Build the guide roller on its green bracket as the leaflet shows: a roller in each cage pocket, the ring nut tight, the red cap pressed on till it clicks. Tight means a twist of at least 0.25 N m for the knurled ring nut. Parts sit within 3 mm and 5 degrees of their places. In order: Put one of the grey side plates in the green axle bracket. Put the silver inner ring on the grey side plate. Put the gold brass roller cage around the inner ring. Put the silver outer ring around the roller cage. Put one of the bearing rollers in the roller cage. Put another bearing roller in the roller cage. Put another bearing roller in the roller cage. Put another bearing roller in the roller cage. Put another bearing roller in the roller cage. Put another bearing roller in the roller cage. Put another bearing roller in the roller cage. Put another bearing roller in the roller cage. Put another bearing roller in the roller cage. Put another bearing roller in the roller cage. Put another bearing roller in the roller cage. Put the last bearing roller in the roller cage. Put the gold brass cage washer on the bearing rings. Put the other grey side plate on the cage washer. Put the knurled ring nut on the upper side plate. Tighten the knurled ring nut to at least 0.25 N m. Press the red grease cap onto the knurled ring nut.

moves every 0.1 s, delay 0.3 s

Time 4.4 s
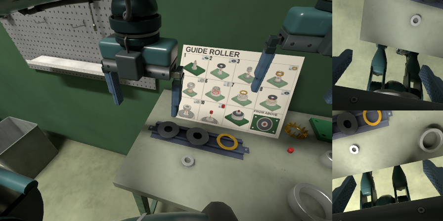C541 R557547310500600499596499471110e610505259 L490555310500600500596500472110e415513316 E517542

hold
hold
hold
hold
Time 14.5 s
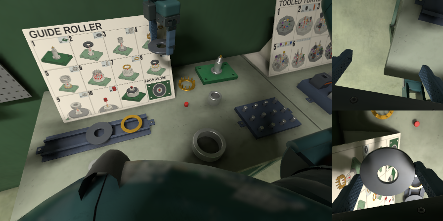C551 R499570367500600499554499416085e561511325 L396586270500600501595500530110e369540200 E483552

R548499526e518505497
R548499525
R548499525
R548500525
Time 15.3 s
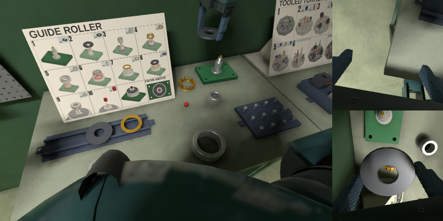C551 R540570389500600499554500416085e578516323 L396586270500600501595500530110e369540200 E483552

R516544509
R506538504
R501526501
R499513500
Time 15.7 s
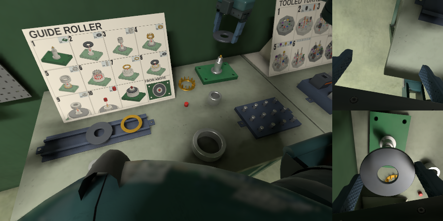C551 R556579397500600499554499416085e578524325 L396586270500600501595500530110e369540200 E483552

hold
hold
hold
hold
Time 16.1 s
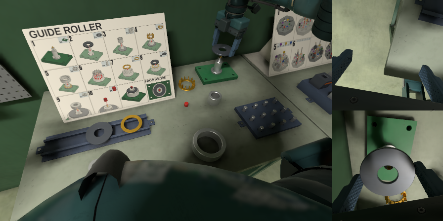C551 R558592398500600500554499416085e579529326 L396586270500600500595500530110e369540200 E483552

hold
R499498499
hold
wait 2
R501512499
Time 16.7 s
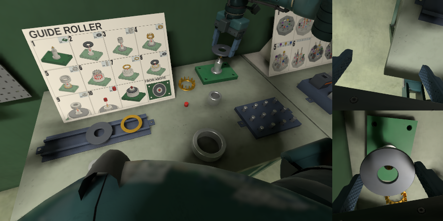C551 R558592398500600500554500416085e579529326 L396586270500600500595500530110e369540200 E483552

R502524497
R501528497e502509501
R500525499e500508500
R499524500e498510501
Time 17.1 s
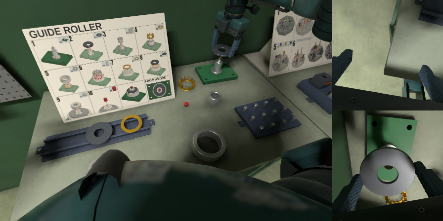C551 R558595397500600500554499416085e580531326 L396586270500600501595500530110e369540200 E483552

R500525500e498512501
R501526500e495512503
R501530500
R501526499
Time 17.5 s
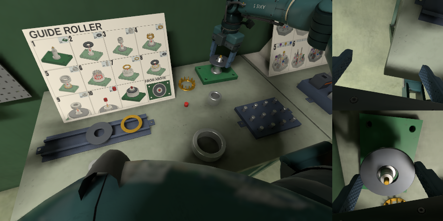C551 R558606397500600500554500416085e580535327 L396586270500600501595500530110e369540200 E483552

R500518498498499499512
hold
R500504500
hold
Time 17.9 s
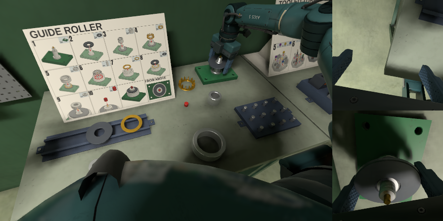C551 R558613398500600501553501415085e578538328 L396586270500600501595500530110e369540200 E483552

hold
hold
R500487499
R500473499500500500471
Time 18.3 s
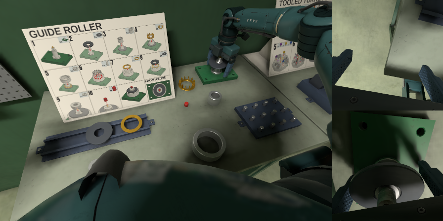C551 R558615397500600500554500416097e578539328 L396586270500600501595500530110e369540200 E483552

R500460497
R499454495
R500454489
R497458484
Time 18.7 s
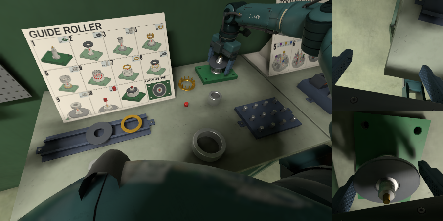C551 R558608397500600500554500416088e580534326 L396586270500600501595500530110e369540200 E483552

R495478476
R493498471
R492517466499500499500
R491527463e520502488
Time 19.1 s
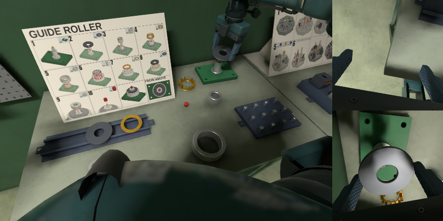C551 R557590392500600500554500416083e587526322 L396586270500600500595500530110e369540200 E483552

R491530459e520504488
R491526457e520504487
R490520455
R490515456
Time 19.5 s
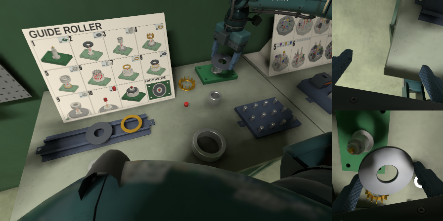C551 R554597379501600500554499416083e594526318 L396586270500600500595500530110e369540200 E483552

R492509464e514510490
R495505475
R497502488
hold
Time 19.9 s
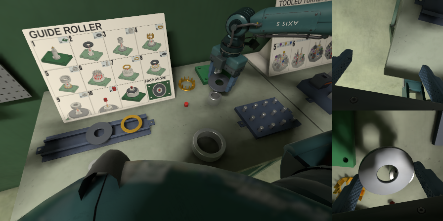C551 R550606358501600500554500416083e604529311 L396586270500600500595500530110e369540200 E483552

hold
R500499500
R500497500
R501488501499497499500
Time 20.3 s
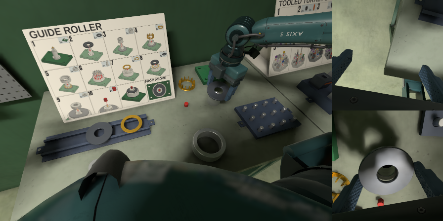C551 R548607354500600500554499416083e605530310 L396586270500600500595500530110e369540200 E483552

R501478504499493499500
R502475512498488499500
R505478519497484499500
R506483525497482499500
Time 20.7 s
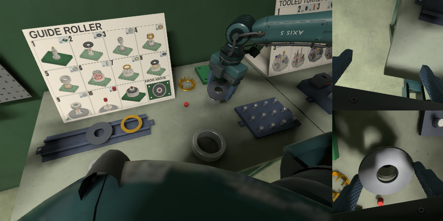C551 R549604354501600499556498417083e605529310 L396586270500600500595500530110e369540200 E483552

R506487527497482498500
R506490529497482498500
R507493530497482498500
R507495530497482498500
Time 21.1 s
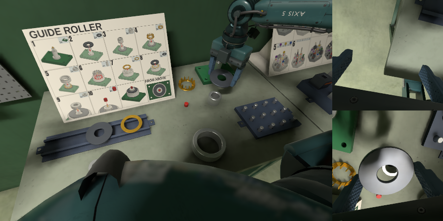C551 R551596363503600495574494433083e600527314 L396586270500600500595500530110e369540200 E483552

R507496531497481499500
R507497530497481499500
R507499530497482498500
R507500531498482498500
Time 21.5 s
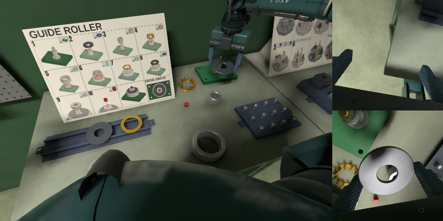C551 R553593375507599491589489455083e591527320 L396586270500600501595500530110e369540200 E483552

R507501531498482498500
R506501528498484498500
R505501522498487498500
R503501513499492499500
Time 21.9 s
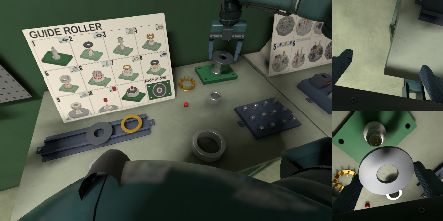C551 R557593388512599488597486481083e577530327 L396586270500600501595500530110e369540200 E483552

hold
R501499500
hold
R500501500
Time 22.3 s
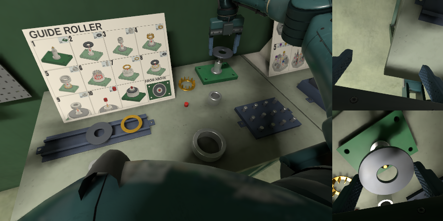C551 R558594396515598487599484496083e567534330 L396586270500600500595500530110e369540200 E483552

R500510500
R500519500
R500523501
R500523501
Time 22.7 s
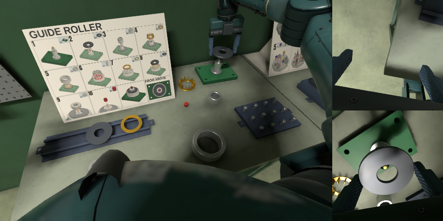C551 R558594396515598488599484496083e567534330 L396586270500600500595500530110e369540200 E483552

R499522500
R500521500
R501522500
R500521500
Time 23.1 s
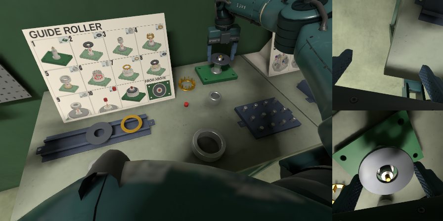C551 R558603396515598488599484497083e566538330 L396586270500600500595500530110e369540200 E483552

R500514500
R500506500
hold
hold
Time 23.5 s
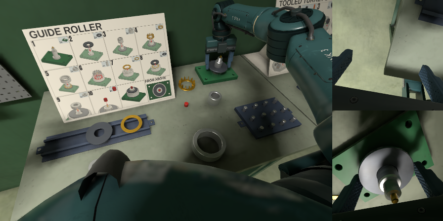C551 R558613396515598488599484497083e564544331 L396586270500600500595500530110e369540200 E483552

hold
R500500500500500500514
hold
hold
hold
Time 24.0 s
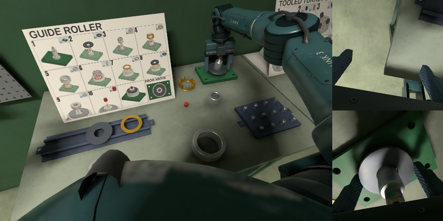C551 R558614396515598488599484497083e564545331 L396586270500600500595500530110e369540200 E483552

hold
hold
R499486497501503500500
R498474492502507501471
R497473483503512502500e537471492
